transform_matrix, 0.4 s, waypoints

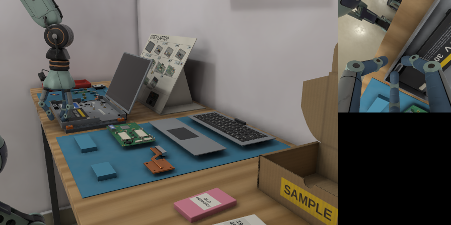R 220 -104 39, -11 0 -99, 99 -1 -11, 29, tips 0 -23 146, 20 11 146, -20 11 146. Base. Camera 99 -1183 345, 41 87 -28, 90 -43 -2
matrix: 0.007 0.994 -0.105 0.220 1.000 -0.007 0.001 -0.104 0.001 -0.105 -0.994 0.039; gripper: 0.029; thumb: 0.000 -0.023 0.146; index: 0.020 0.011 0.146; middle: -0.020 0.011 0.146
base: 0.000 0.000 0.000

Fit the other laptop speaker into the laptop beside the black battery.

matrix: 0.007 0.994 -0.107 0.225 1.000 -0.007 0.002 -0.104 0.001 -0.107 -0.994 0.047; gripper: 0.031; index: 0.021 0.011 0.147; middle: -0.021 0.012 0.146
